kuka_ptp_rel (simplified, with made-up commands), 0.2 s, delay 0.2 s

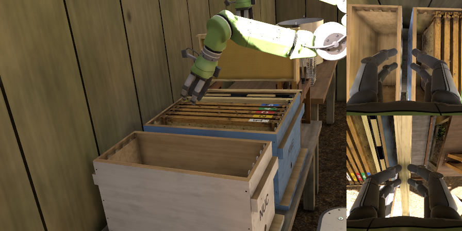R joints 12 14 87 14 62 -151 140, 564 -305 1064, 0 0 -100, 0 -100 0, 11, tips 18 -12 145, 18 15 145, -18 15 146, -18 -15 145. L joints 14 -24 72 62 37 -97 106, 576 291 937, 50 0 -87, 0 -100 0, 30, tips 18 23 147, 18 -23 146, -18 -23 147, -18 23 146. Torso joints 736. Base. Camera 73 1298 1276, 47 -82 -33, -88 -46 -13

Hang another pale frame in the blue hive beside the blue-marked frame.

R: PTP_REL {A1 -5.44, A2 -0.70, A3 2.35, A4 -2.38, A5 -1.39, A6 1.68, A7 4.06}
R: GRIP(0.2)
L: GRIP(29.9)
